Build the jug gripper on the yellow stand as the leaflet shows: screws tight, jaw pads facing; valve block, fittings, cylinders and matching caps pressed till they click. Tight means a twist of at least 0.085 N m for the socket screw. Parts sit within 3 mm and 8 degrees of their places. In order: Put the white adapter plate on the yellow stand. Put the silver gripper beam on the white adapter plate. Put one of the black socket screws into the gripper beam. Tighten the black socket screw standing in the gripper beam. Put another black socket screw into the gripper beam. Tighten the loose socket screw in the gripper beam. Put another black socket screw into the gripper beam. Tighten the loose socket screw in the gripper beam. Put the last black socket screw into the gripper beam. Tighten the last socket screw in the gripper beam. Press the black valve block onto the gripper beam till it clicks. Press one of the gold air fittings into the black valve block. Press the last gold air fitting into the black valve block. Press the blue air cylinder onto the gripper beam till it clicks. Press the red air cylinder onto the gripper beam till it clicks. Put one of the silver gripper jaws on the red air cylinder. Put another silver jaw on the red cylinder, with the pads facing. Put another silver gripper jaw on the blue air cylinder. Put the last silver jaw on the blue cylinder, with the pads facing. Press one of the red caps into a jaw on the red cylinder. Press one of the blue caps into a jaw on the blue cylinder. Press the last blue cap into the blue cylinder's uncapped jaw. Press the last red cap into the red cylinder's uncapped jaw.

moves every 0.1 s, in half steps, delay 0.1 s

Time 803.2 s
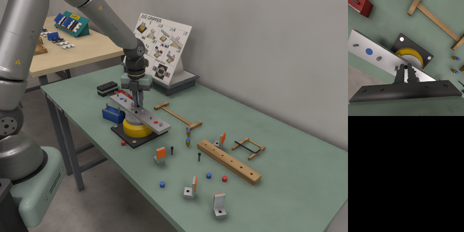C533 R468632478500600500596500471008e422510431

R498500498500618502500e484502516
R498500498500616502500
R498500498498616500500
R498500498498618500500
R498500498500618500500
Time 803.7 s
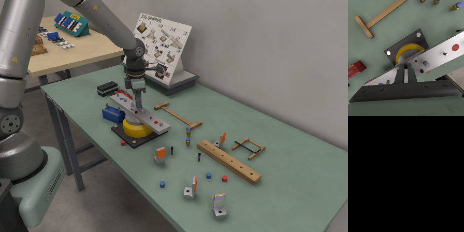C533 R468632478500600500504500400008e414511438

R498500500500616500500
R498500500500616502500
R498500500500616502500
R498500500500616500500
R500500500498618500500
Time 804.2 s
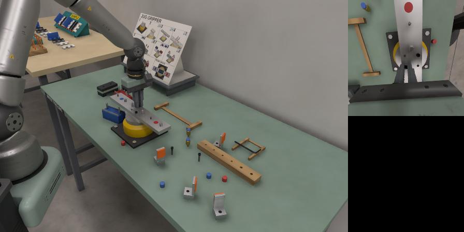C533 R468632478500600500412500452008e408514445

R500500500500616500500
R500500500500600500500
R500498500500582500510
R500498500500548500505
R500500500500506500500
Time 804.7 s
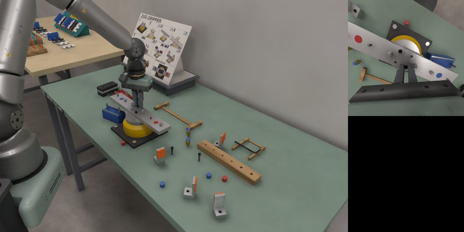C533 R468631478500600500409499542018e402517451

R500502498498452500500
R500500500500406498500
R500500500500386500500
R500500500500382500500
R500500500500382500500
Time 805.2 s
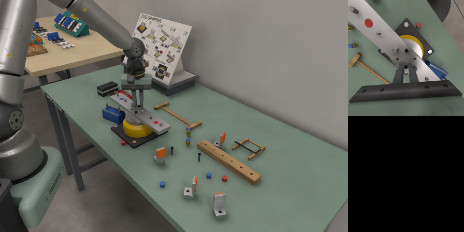C533 R468632478500600500403500475013e407514445

R500500498500382500500
R500500500500382500500
R500500500500384502500
R500498500500384502500
R500500500500382500500
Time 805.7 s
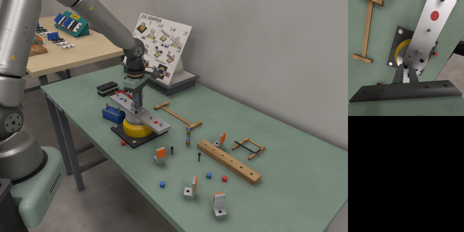C533 R468632477500600500481500402013e414511438

R500500500500382500500
R500500500500384500500
R500500500500384500500
R500500500500384500500
R500500500500384500500
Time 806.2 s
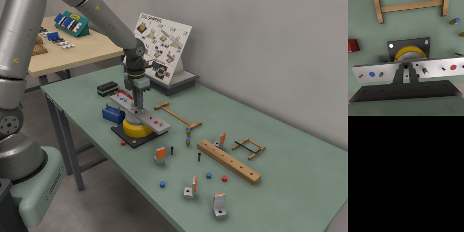C533 R468632477500600500580500440013e421510432

R500500500500382500500
R500500500500382500500
R500500500500384500500
R500500500500384500500
R500500500500382500500
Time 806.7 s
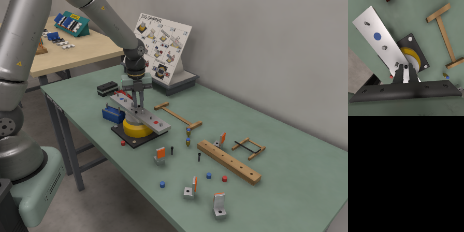C533 R468631478500600500593500536013e425510427

R500500500500384500500
R500500500500384500500
R500500500500382500500e531506474
R500500500500384500500
R500500500500400500500
